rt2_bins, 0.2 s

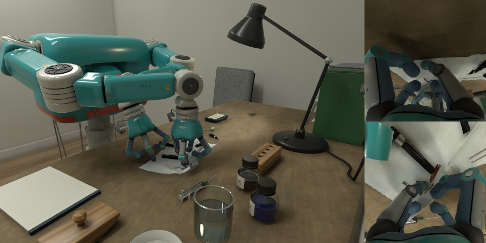R 559 -56 13, 0 0 -100, 89 45 0, 6, tips 0 0 123, 19 0 91, 0 20 91, -19 0 91. L 467 -100 11, 37 10 -92, -76 60 -25, 4, tips 0 -1 122, 20 0 91, 0 -19 91, -19 0 91. Camera 930 -500 315, -63 72 -31, 75 66 -1

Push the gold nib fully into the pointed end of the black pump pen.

0 128 128 128 128 128 128 241 128 128 128 128 128 128 128 128 128 128 128 128 128 128 128 128 128 128 240 128 128 128 128 128 128 128 128 128 128 128 128
